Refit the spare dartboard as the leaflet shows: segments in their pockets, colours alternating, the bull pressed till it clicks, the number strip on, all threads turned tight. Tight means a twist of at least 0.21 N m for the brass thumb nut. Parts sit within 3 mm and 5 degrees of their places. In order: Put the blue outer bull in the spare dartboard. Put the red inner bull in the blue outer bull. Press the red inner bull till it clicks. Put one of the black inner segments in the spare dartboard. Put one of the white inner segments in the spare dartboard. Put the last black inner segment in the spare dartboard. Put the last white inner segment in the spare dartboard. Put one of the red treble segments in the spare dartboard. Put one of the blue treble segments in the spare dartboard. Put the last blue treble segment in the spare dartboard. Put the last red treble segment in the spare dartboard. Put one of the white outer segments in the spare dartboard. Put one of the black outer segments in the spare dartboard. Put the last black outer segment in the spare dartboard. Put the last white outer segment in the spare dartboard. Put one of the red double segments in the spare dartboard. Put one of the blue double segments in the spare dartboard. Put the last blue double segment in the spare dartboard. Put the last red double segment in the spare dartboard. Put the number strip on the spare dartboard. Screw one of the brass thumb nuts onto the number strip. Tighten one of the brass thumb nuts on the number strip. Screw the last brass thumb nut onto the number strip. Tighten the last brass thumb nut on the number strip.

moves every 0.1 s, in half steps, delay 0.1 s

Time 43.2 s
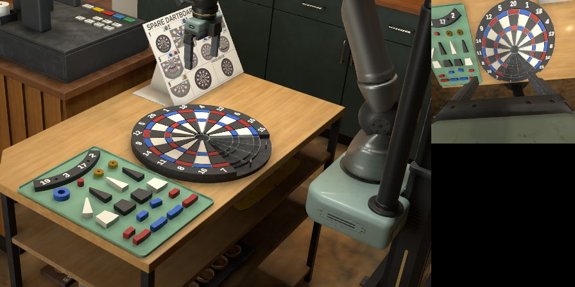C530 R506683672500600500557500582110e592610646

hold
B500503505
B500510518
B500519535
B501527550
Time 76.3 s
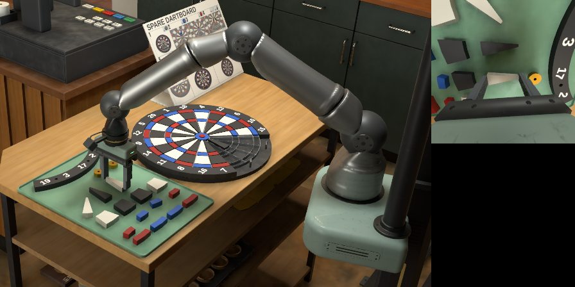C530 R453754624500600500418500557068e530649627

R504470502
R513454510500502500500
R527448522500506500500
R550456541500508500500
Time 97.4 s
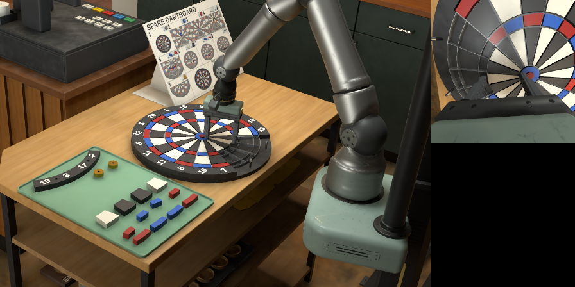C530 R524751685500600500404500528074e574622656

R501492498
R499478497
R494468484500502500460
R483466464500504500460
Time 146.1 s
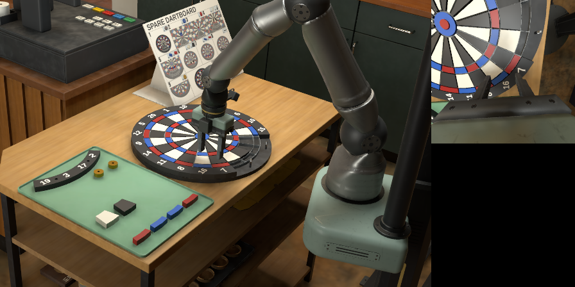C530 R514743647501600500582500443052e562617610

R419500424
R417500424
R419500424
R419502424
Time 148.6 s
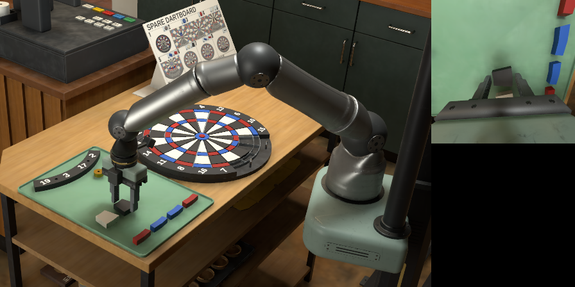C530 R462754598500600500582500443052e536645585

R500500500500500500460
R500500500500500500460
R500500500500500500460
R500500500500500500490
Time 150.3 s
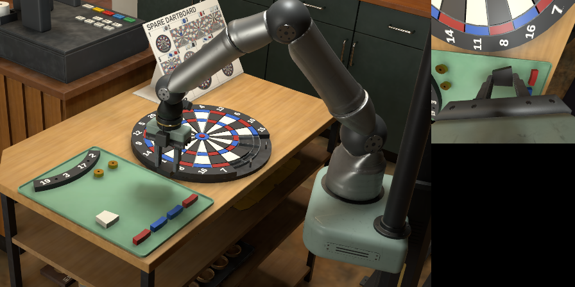C530 R489741628499600500592501461042e552624601

R572500581501486498500
R570500580500486500500
R572500581500486500500
R572498581501486498500
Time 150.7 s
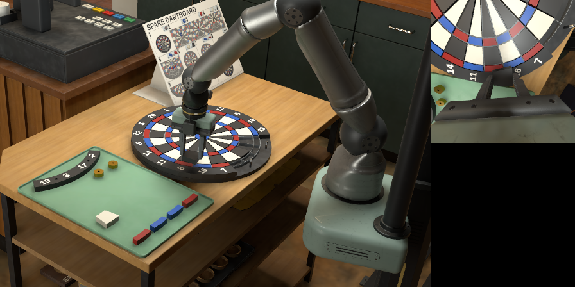C530 R505742646499600500596501472042e558619611

R570498580501486498500
R570500580500486500500
R572500581500486500500
R572500581500486500500
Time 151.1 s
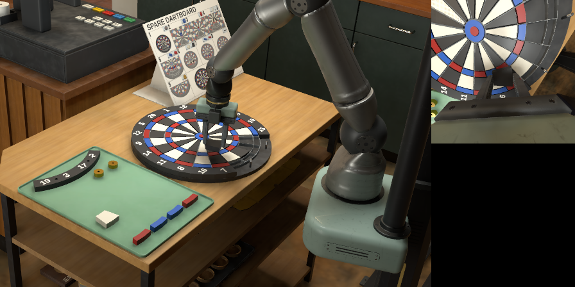C530 R521741664500600500598500482042e564616621

R570500580501486498500
R571500578501486498500
R564502570500484500500
R553504559500486500500
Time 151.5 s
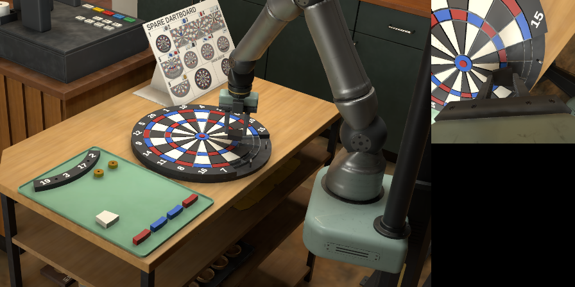C530 R537742681500600500600500494042e569615630

R538514544500488500500
R525524528500490500500
R513524514
R505518504
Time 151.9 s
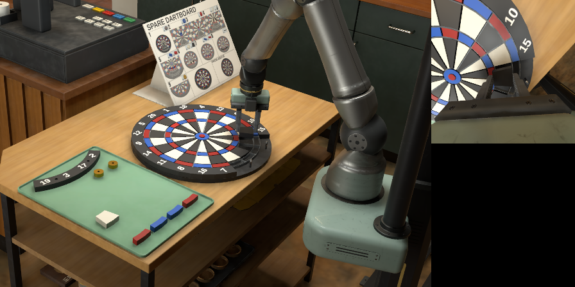C530 R544745690500600499600500502042e570616638

R500510500
hold
hold
hold
R499506497
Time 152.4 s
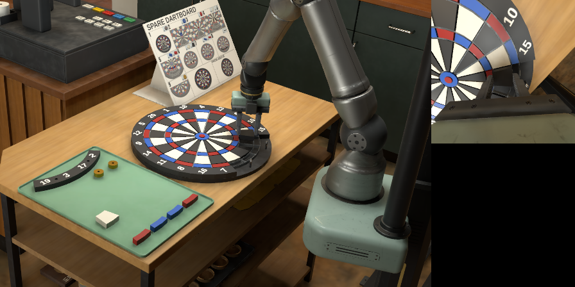C530 R544747690500600500600500502042e569617640

R500512496
R501514498
R500510500
R500508500
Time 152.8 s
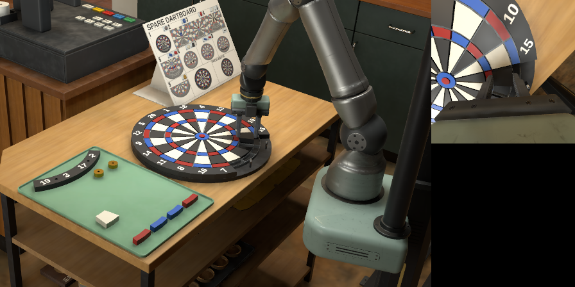C530 R544749690500600499600500502042e568618640

R500506500
R500504500
hold
hold
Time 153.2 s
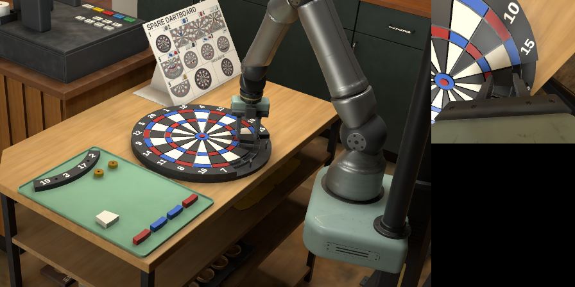C530 R544751690500600500600500502042e567619641

R500500500500500500510
R500500500500500500506
hold
hold
R500498500
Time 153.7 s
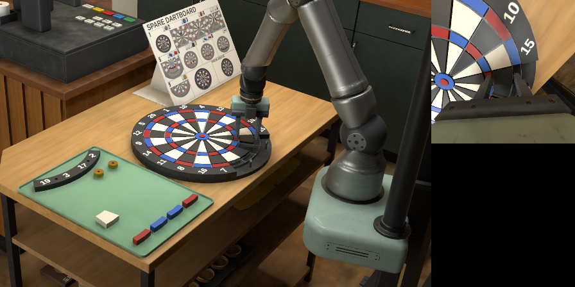C530 R544751690500600500600500502048e567619641

R499486497
R494472493502500501504
R482464477502504501500
R463468458500508500500
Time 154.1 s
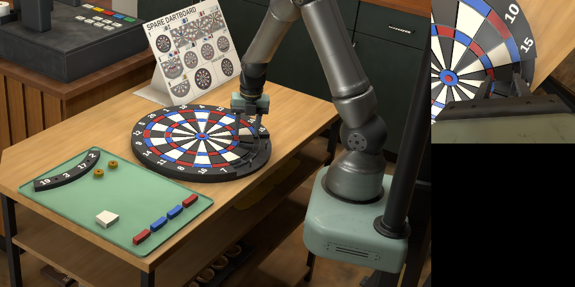C530 R543746688499600500600501502048e569617639

R446480438499510497500
R434492424499512497500
R427498417500512500500
R427500417499512502500
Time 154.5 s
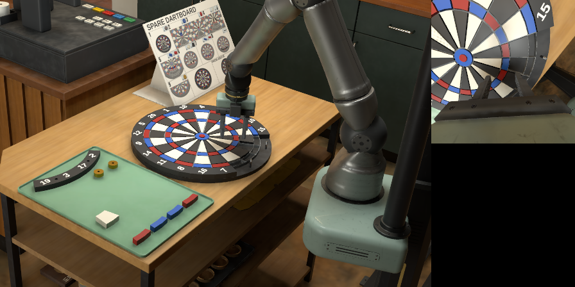C530 R531743674501600500600499493052e568615629

R428500419500514500500e474508450
R428500418500514500500e472510447
R428500418500512500500
R428500419499512502500
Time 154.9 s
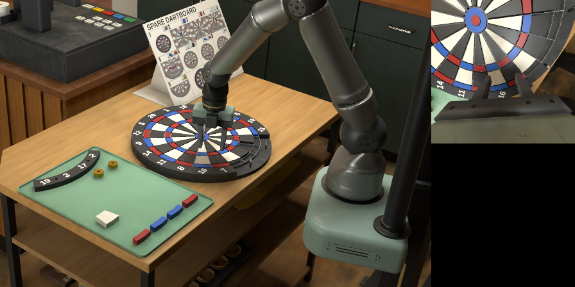C530 R515743656500600500599500483052e562617618

R427502417499514502500
R428500418500514500500
R428500418500512500500
R428500418500512500500
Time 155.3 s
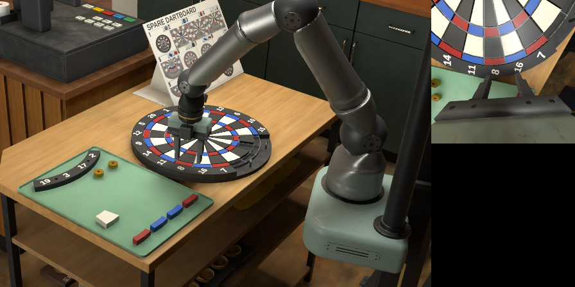C530 R499743638500600500596500473052e556620608

R428500418500512500500
R427502417499514502500
R428502418499514502500
R428500418500512500500
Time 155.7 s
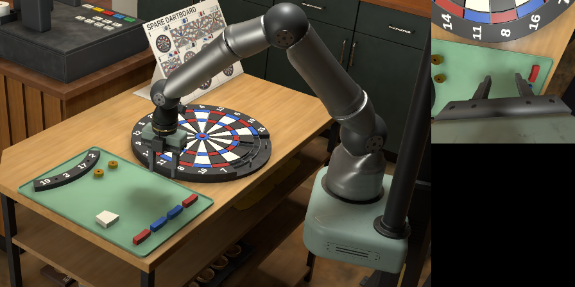C530 R483743619500600500593500464052e550626598

R427500417500512500500
R428500419499512502500
R428500419499514502500
R430502420500514500500
